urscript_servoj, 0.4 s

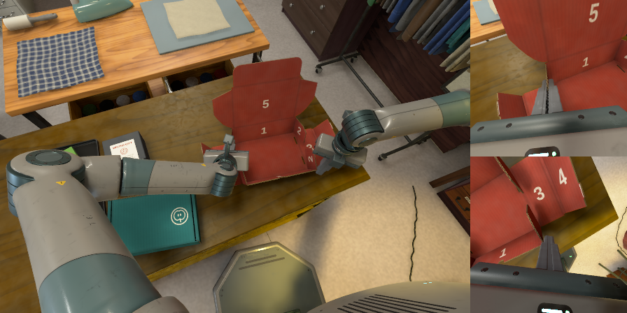R joints 66 40 -99 124 -119 81 -59, 430 -162 65, -1 -1 -100, -55 -83 1, 0. L joints 66 36 -117 115 -4 -61 107, 589 105 49, 70 -27 -66, -27 -96 10, 2. Torso joints 870. Base. Camera 214 212 781, 40 -14 -91, -21 -98 5
servoj([1.1499, 0.6957, -1.7344, 2.1568, -2.0822, 1.4100, -1.0249]) # right
rq_move(255) # right
servoj([1.1544, 0.6343, -2.0445, 2.0153, -0.0674, -1.0571, 1.8688]) # left
rq_move(251) # left
set_torso([0.870])
set_base([0.000, 0.000, 0.0000])

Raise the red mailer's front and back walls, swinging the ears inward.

servoj([1.1747, 0.6749, -1.7232, 2.0839, -2.0481, 1.3921, -1.1130]) # right
servoj([0.9494, 0.6275, -2.0334, 1.9638, -0.5514, -1.2004, 1.9277]) # left
rq_move(255) # left
set_base([0.000, 0.000, 0.0001])
